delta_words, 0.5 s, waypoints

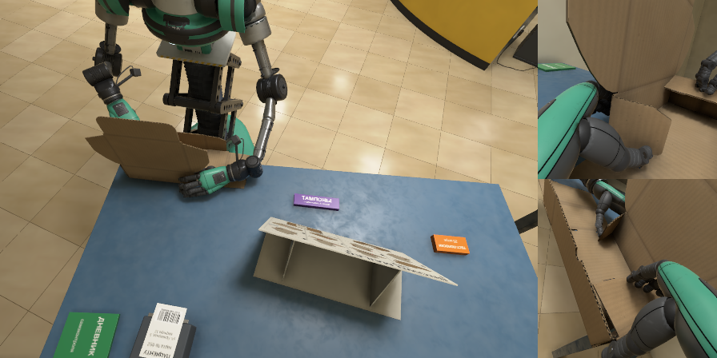R -403 776 635, 8 99 -6, 59 -10 -80, 96, tips 15 -8 124, 21 102 125, 4 103 125, -13 102 121, -27 98 106. L -229 828 509, -79 54 27, 54 42 73, 56, tips 24 -14 125, 22 -82 125, 4 -88 125, -13 -98 122, -28 -104 102. Base. Camera 1631, 4 85 52, 100 -4 0

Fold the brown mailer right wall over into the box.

R left 15 down 1 near 15 tipnear 1 ccw 23 tipleft 6 open 1t500499500i500500500m500501500r500502500l499503498 L down 8 away 2 tipaway 0 close 2t489503500i500512499m500500500r500500500l500500500 B500500500
